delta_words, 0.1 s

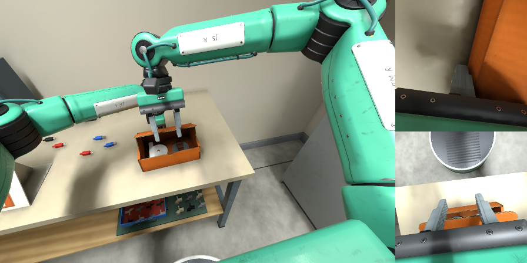R -83 309 315, 10 94 -34, -96 0 -29, 50. L -161 493 507, 0 100 -2, 29 -2 -96, 0. Base. Camera 528, 0 69 73, 100 0 0

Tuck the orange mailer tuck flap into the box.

R away 2 tipnear 1 L down 2 tipaway 1 B500500500
